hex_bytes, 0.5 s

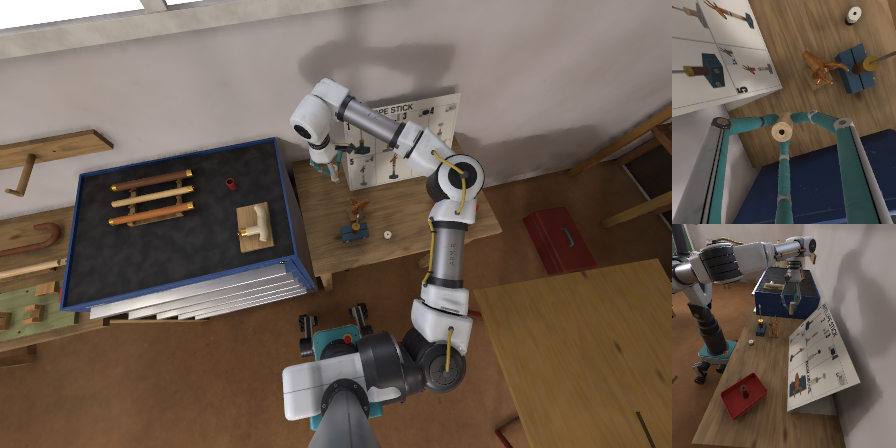R -9 748 474, 18 98 12, -62 20 -76, 19, tips 0 -15 198, 15 8 199, -13 8 199. Base. Camera 1713, 0 93 36, 100 0 0

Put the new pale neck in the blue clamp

C7F9554DA7C68047F3FAB800800800800800800800800800800800800
